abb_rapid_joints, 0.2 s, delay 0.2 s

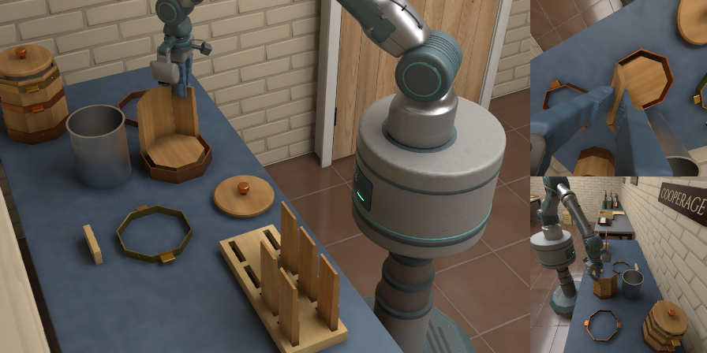R joints 33 48 84 1 47 -8, 567 -351 182, 2 0 -100, 43 90 1, 8. Torso joints 266. Base. Camera 607 1327 1247, -12 -77 -63, -99 16 -1
MoveAbsJ [33.4,48.0,83.8,0.7,47.1,-8.4], vmax, fine, tool0;
g_MoveTo 8.3;
Set_torso [265.7];
Set_base [0.0,0.0,0.0];

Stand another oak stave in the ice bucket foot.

MoveAbsJ [33.4,48.1,83.9,0.8,47.1,-8.5], vmax, fine, tool0;
g_MoveTo 27.3;
Set_base [0.0,-0.1,0.0];
